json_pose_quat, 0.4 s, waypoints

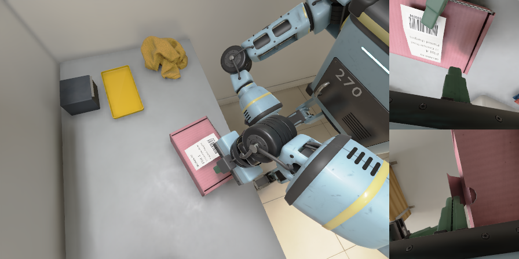R 494 -56 99, 98 -21 -1, -1 1 -100, 0. L 543 15 154, 27 -6 -96, -15 98 -10, 0. Base. Camera 671 80 646, -20 -37 -91, -92 39 5
{"right": {"position": [0.494, -0.056, 0.099], "rotation": [0.444, -0.447, 0.553, -0.545], "gripper": 0.000}, "left": {"position": [0.543, 0.015, 0.154], "rotation": [0.133, -0.079, 0.987, -0.039], "gripper": 0.000}, "base": [0.000, 0.000, 0.000]}

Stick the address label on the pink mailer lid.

{"right": {"gripper": 0.001}, "left": {"position": [0.570, -0.044, 0.129], "rotation": [0.134, -0.075, 0.987, -0.044]}}
